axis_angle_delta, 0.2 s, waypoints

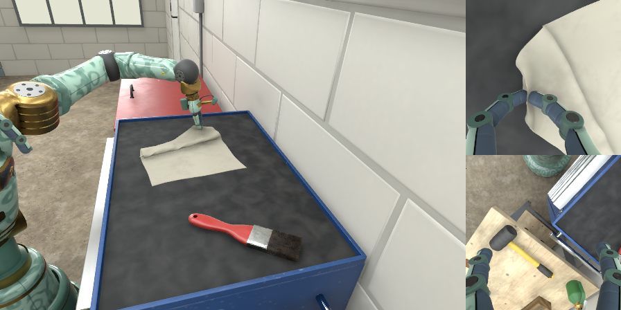R 383 -58 258, 0 0 -100, 0 100 0, 83, tips 0 -50 96, 0 49 97. L 262 497 36, 17 11 -98, 45 -89 -3, 0, tips 0 -8 94, 0 -17 96. Camera 712 -141 425, -40 75 -52, 87 49 4

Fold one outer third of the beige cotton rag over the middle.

right position: 0.0 0.0 0.0; rotation: 0.53 -0.82 -0.21 0.1
left position: 2.3 -0.9 1.7; rotation: 0.61 0.79 0.00 7.2; thumb: 0.0 -0.2 -0.1; index: 0.0 0.4 -0.1
